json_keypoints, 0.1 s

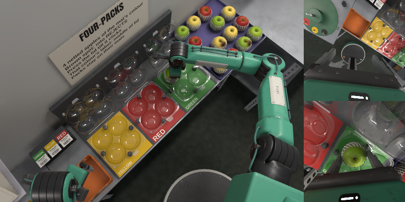R 505 -532 63, 6 0 -100, 38 -92 2, 75. L 576 73 406, 0 0 -100, 0 -100 0, 110. Base. Camera 380 -12 1193, 13 -29 -95, -92 -40 0
{"right": {"points": [498.2, -532.0, 183.2, 487.1, -487.7, 62.5, 523.5, -575.4, 64.3]}, "left": {"points": [575.9, 73.1, 526.1, 575.7, 8.3, 406.0, 575.7, 138.3, 406.3]}, "base": [0.0, 0.0, 0.000]}

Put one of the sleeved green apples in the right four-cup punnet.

{"right": {"points": [497.9, -531.2, 183.7, 483.1, -478.1, 62.8, 526.8, -583.4, 65.0]}, "left": {"points": [575.7, 72.7, 526.3, 575.5, 8.2, 406.0, 575.5, 138.2, 406.5]}, "base": [-0.1, 0.0, 0.000]}
